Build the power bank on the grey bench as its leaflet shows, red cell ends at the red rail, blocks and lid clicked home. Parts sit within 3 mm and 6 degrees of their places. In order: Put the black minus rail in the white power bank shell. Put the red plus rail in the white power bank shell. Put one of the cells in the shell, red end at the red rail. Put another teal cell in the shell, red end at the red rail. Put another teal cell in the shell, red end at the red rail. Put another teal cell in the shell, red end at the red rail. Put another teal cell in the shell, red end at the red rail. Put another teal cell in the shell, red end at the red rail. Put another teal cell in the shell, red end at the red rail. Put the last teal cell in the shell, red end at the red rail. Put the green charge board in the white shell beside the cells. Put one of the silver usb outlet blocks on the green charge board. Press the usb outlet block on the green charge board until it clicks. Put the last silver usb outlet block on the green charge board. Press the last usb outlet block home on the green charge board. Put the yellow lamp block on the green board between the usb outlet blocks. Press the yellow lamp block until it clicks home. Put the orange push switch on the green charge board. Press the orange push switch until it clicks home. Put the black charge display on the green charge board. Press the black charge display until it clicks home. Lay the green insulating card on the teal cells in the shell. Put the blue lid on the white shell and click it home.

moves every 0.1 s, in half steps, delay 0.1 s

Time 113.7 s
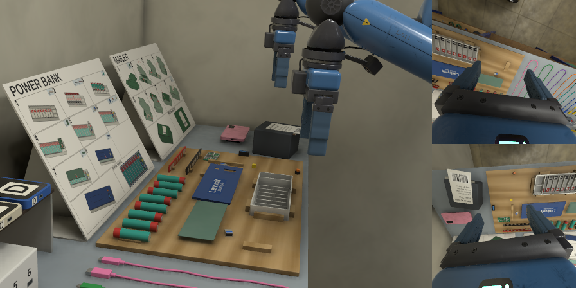C516 R544552579500600500496500400094e619518565 L546560465500600500496500400094e622522454

hold
B501500499
B505500498
R500500500 L500500500 B510501497
B514501495
B518502493
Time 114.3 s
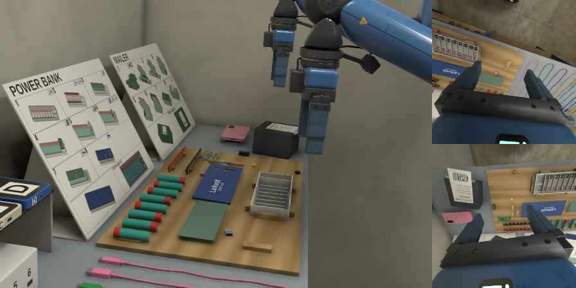C516 R543552580500600500495500400094e617518565 L544559465500600500495500400094e620522454

B522502491
B526502490
B528502489
B530502488
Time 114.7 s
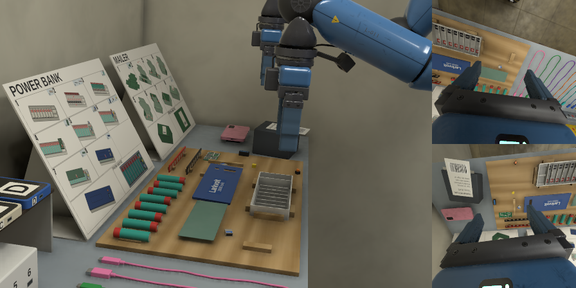C516 R534552583500600500492500400094e607518567 L532560469500600500492500400094e606522456

B531502487
B532502487
B532503487
B532503488
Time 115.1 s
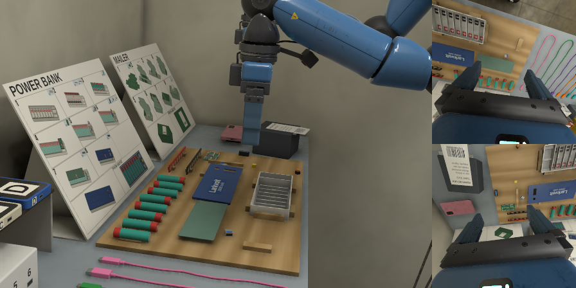C516 R525552588500600500489500401094e599518569 L518560474500600500489500401094e594522458

B531502488
B528502489
B525502490
B522502491
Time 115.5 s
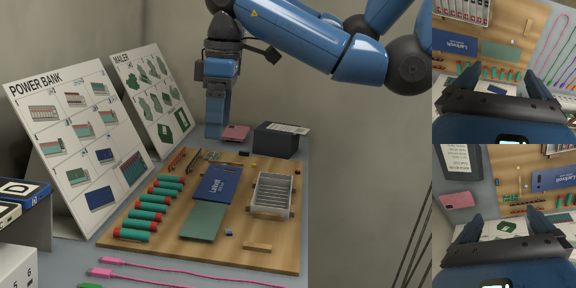C516 R514553593500600500485500401094e588518571 L504560480500600500485500401094e579522461

B518501493
B514501495
B510501496
hold
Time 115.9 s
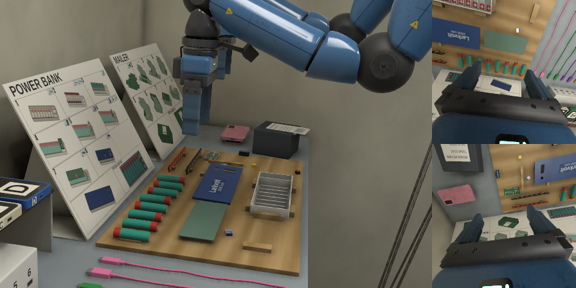C516 R508553597500600500483500401094e580518573 L494560484500600500483500401094e568522463

hold
hold
hold
hold
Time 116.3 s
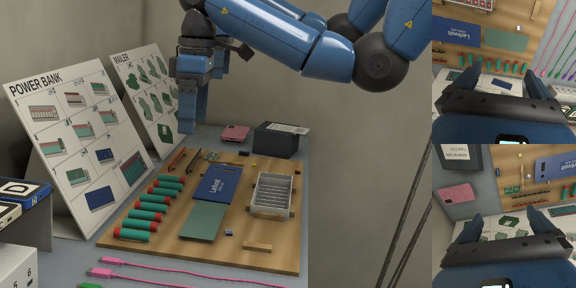C516 R508552597500600500483500402094e580518574 L494560484500600500483500402094e568522463

hold
R497502500500498500460 L496502499500498500484
R496506495500488500460 L493502492500488500500
R494510488500474500460 L488502486500474500500
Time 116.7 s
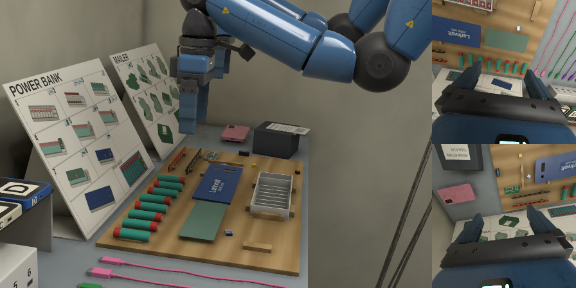C516 R508553598500600500483500401094e580518573 L494560484500600500483500401094e568522463

R489520477500450500500 L476506472500450500500
R481530468500426500460 L464510461500428500500
R476538462500414500460 L455512454500414500500
R474540461500408500500 L450514450500408500500
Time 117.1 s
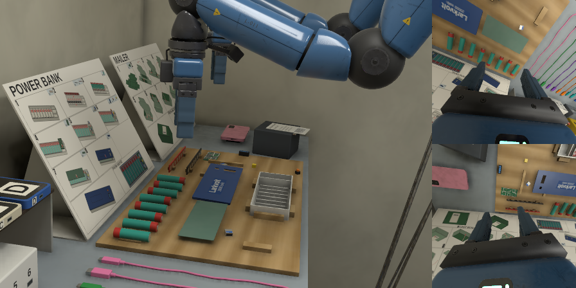C516 R505557593500600500520500402054e579518572 L489561478500600500519500402078e565520462

R474540461500406500500 L450512450500406500500
R477540461500406500500 L453512450499406502500
R479538462499410502500 L456512452499412502500
R481534466499418502500 L459510457502420501500
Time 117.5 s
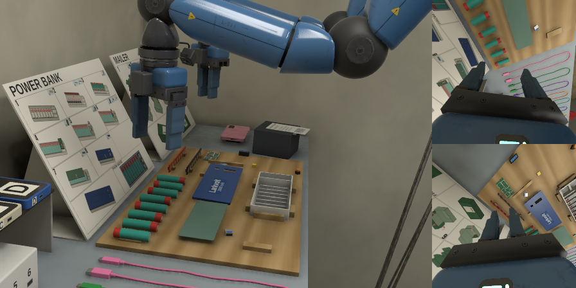C516 R499567583501600500584499446024e576516568 L477565466501600500584499445078e554515457

R485524476500440500500 L470506470500440503500
R491514486502464501500 L482504481499464502500
R496506492500482503500 L492500491500484500500
R501502498
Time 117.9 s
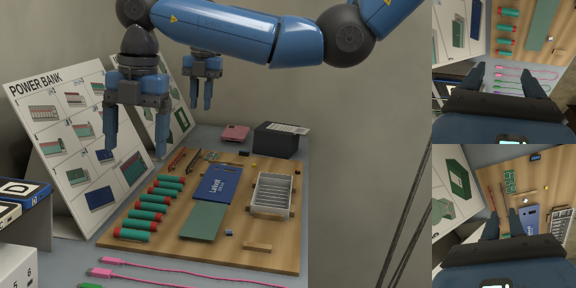C516 R496572579500600501598500481024e575515566 L471567461500600500598500480078e551512456

hold
L503500500499500502500
hold
L500500500500500500500
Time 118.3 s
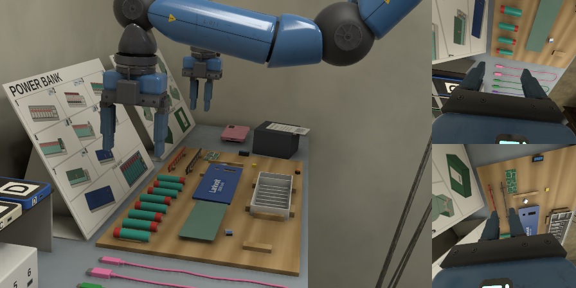C516 R496572579500600500599500483024e575516566 L471566460500600500598500482078e550512455

hold
R500508500e500508500 L500508500e499508502
R500522500e500522500 L502522501e500522500
R501536498e500534500 L502536501e500536500
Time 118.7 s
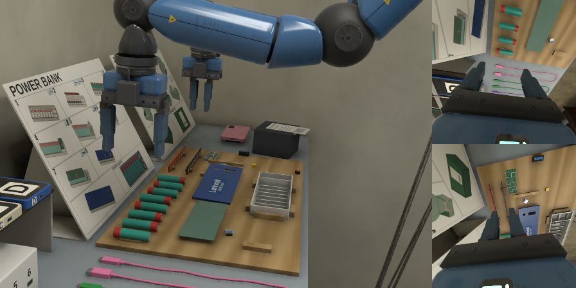C516 R496573579500600500599500483024e575516566 L471567460500600500598500482078e550512456

R500548500e500540500 L500548500e500540500
R500548500e499540502 L500548500e500540500
R500540500e499538502 L500540500e500538500
R500534500e500538500 L500536500e500538500
